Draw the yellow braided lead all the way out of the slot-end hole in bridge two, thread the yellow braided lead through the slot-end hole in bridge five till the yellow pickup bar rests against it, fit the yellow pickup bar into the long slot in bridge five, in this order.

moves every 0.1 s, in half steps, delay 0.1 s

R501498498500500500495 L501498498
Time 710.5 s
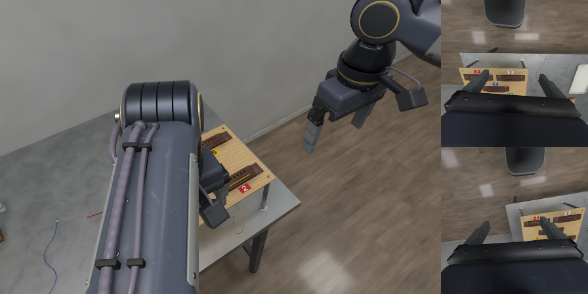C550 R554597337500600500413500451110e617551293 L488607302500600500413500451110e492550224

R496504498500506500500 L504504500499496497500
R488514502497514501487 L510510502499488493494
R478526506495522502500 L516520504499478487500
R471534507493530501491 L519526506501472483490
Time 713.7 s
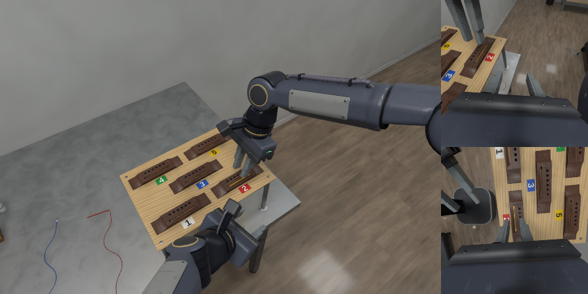C550 R512644351477596485444500583022e584564313 L518651321551559562575504434052e481556233

L505534509516490476500
L502534510525498476497
L501534509530502476497
L499536508532504476497
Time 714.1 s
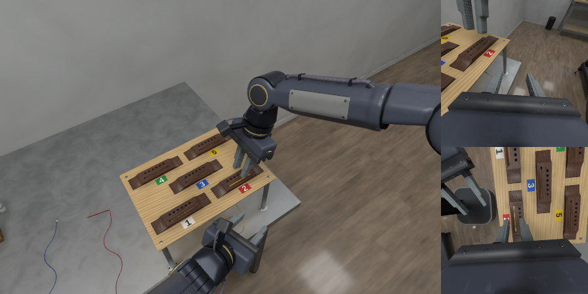C550 R512644351477596485444500583022e584564313 L520658324556541572579499439052e470566241

L497534507532504476497
L494532508532502476500
L489528515528496479500
L478520526524488484503
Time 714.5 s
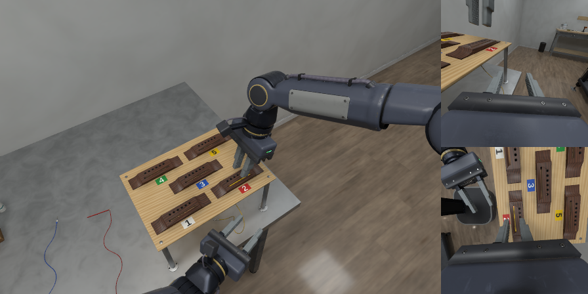C550 R512644351477596485444500583022e584564313 L518665326562514577578500437049e457586252

L468510536520478489500
L457504547517472490505
L452502553515468491500
L453498554514466493500
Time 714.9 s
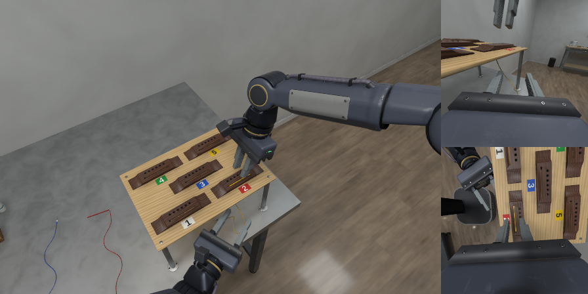C550 R512644351477596485444500583022e584564313 L510668334550498587587501450053e451601256

L468498550511470494500
L486496544506478496500
L500494541503484499500
L510494539502488501500
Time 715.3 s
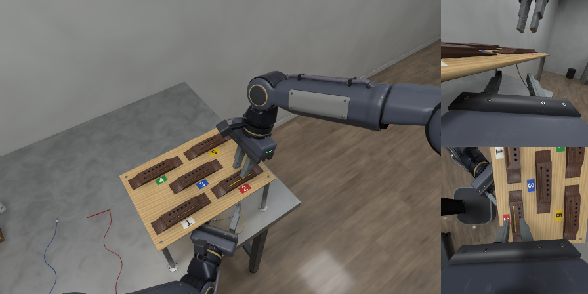C550 R512644351477596485444500583022e584564313 L504667345532490594595500468054e450610259

L511496526
L506496511500496500500
L502498501
hold
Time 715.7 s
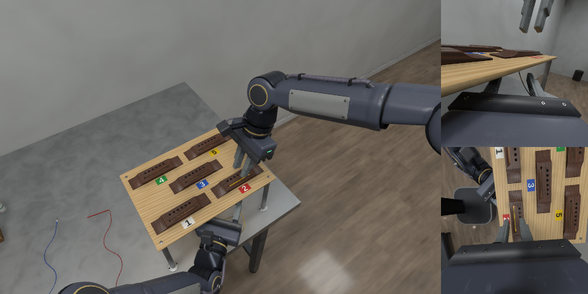C550 R512644351477596485444500583022e584564313 L506667349528490596596500472054e452611263

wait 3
R503498497 L503498497
hold
hold
L501498498
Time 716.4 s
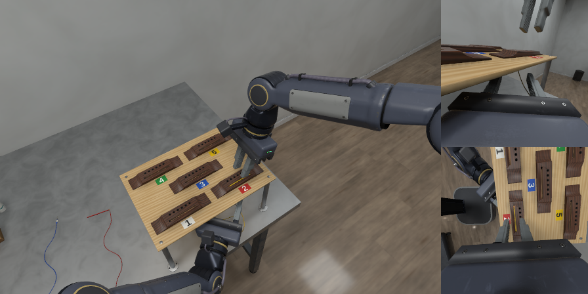C550 R512644351477596485444500583022e584564313 L506667349528490596596500472054e452611263

hold
L501498498500500500460
L501498498500500500460
L501498498500500500460
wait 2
L503500499500500500462
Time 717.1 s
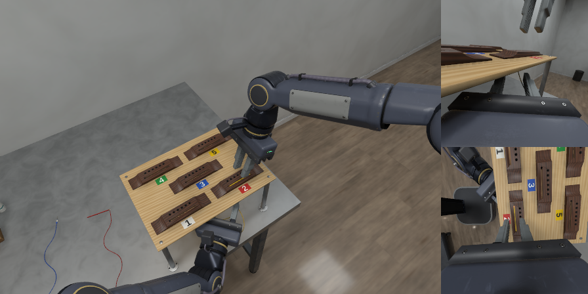C550 R512644351477596485444500583022e584564313 L506667349528490596596500472031e452611263

hold
hold
L501498498
hold
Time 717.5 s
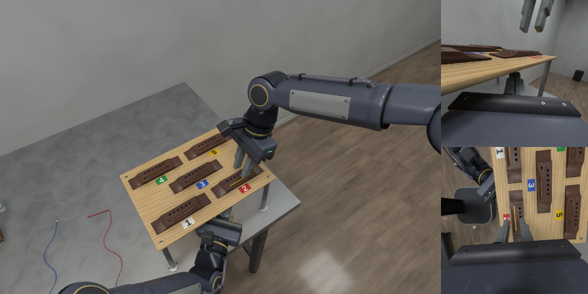C550 R512644351477596485444500583022e584564313 L506667349528490596596500472000e452611263

hold
L503502499
L503504499
hold
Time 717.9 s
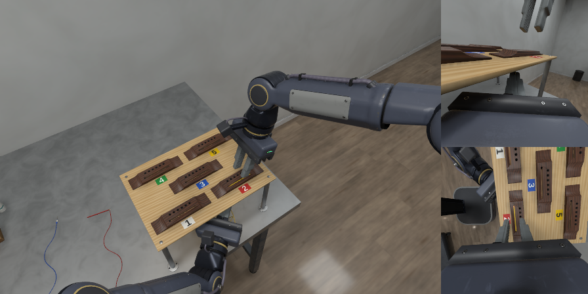C550 R512644351477596485444500583022e584564313 L506667349528490596596500472000e452611263

hold
hold
hold
hold
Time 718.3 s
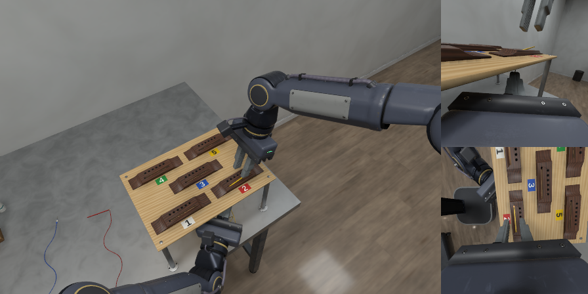C550 R512644351477596485444500583022e584564313 L506667349528490596596500472000e452612263

hold
R501512498499500502496
R501526498499500502492
R501532498499500502500
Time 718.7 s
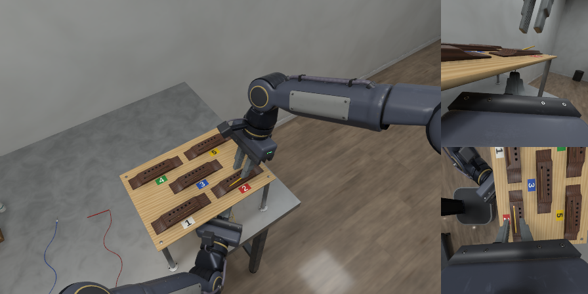C550 R512645351477596485444500583022e584564313 L506667349528490596596500472000e452612263

R500530500499500502500
R501524498
R501518498
hold
